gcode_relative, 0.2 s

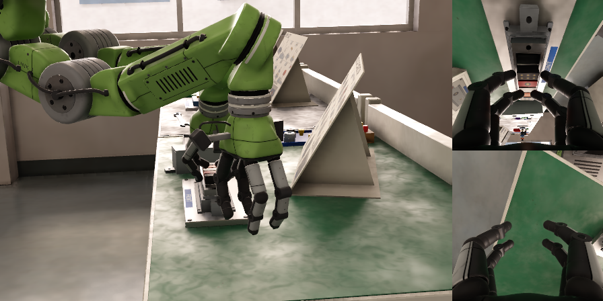R 316 -471 109, 0 1 -100, -11 99 1, 52, tips 18 -34 147, 18 34 146, -18 34 147, -18 -33 146. L 396 -124 78, 11 42 -90, -95 31 2, 40, tips 19 28 146, 18 -27 147, -18 -13 143, -18 13 143. Base. Camera -33 -1210 412, 38 89 -24, 92 -40 -3

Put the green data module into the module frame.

T1 G91 G1 X0.0 Y0.0 Z0.0 A0.0 B0.0 C0.0 S51.8
T2 G91 G1 X0.0 Y1.0 Z12.2 A0.0 B0.3 C-0.5 S41.9
T2 M100 (thumb) 0.0 -2.0 0.0
T2 M100 (index) 0.0 1.3 0.1
T2 M100 (middle) 0.0 -5.8 2.1
T2 M100 (ring) 0.0 5.8 2.1
